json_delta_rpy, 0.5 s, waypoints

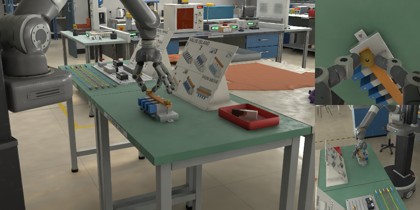R 662 148 893, 0 0 -100, 56 -83 0, 21, tips 0 -23 175, 30 94 176, 0 21 177, -30 95 177. Camera -410 -1048 1289, 65 70 -29, 73 -69 -1

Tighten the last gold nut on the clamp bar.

{"arm": {"position": {"x": -0.9, "y": -1.3, "z": 0.1}, "rotation": {"roll": -0.2, "pitch": 0.1, "yaw": -67.6}, "grip": 0.04, "thumb": {"thumb_x": 0.0, "thumb_y": 7.7, "thumb_z": -2.6}, "index": {"index_x": 0.0, "index_y": 0.0, "index_z": -0.1}, "middle": {"middle_x": 0.0, "middle_y": -12.4, "middle_z": -4.2}, "ring": {"ring_x": 0.0, "ring_y": 0.5, "ring_z": -0.6}}}
